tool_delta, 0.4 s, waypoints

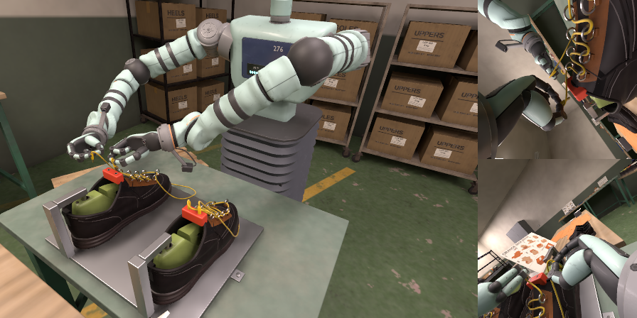R -325 335 548, 73 6 -68, -68 -2 -74, 0, tips 15 32 90, 16 45 91, 5 37 53. L -259 314 497, -57 20 -80, 81 0 -58, 0, tips 15 -32 90, 17 -44 92, 6 -38 53. Base. Camera 491, 3 50 86, 100 -6 0

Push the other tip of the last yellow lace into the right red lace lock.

R501516520496519502500t501511494i502491494m500500501 L500500500500500500501t501489494i501512492m500500500 B500500500
